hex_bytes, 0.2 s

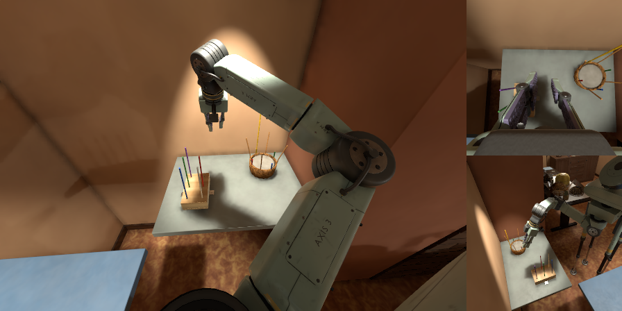R -66 270 534, -5 89 46, 100 1 9, 26. Base. Head -24 38. Camera 576, 0 62 79, 100 0 0

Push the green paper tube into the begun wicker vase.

6DF60E8018417EA74AC88800800800800800
